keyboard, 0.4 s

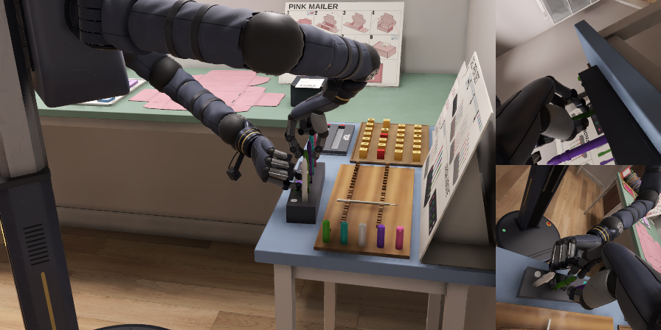R 101 485 1184, 0 100 1, -87 0 50, 20, tips 15 30 124, 24 64 125, 7 64 125, -10 40 66, -22 39 59. L 94 548 1182, 93 26 -27, 28 0 96, 0, tips 16 -36 124, 26 -55 126, 7 -45 63, -10 -43 56, -22 -42 51. Base. Camera 615, -2 39 92, 100 5 0

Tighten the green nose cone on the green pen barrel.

R> r1 q43 L> thumb 2 4 2 index -1 -6 3
